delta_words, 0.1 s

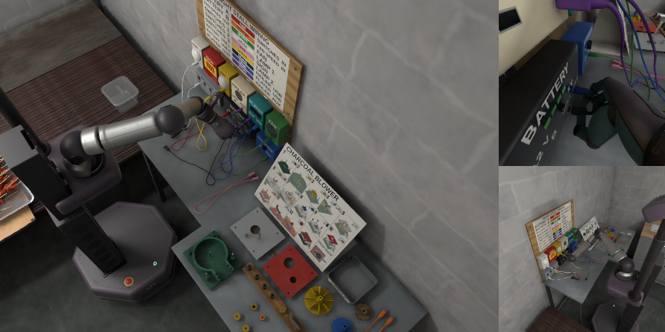R -36 1597 1099, 46 82 34, 58 1 -82, 4, tips 17 33 106, 19 60 108, 6 45 63, -10 43 56, -22 42 51. Base. Camera 1634, 1 87 50, 100 -1 0

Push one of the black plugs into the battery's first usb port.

R right 3 up 1 away 4 ccw 1 close 4t502510495i501488493m500500500r500499500l501499501 B500500500
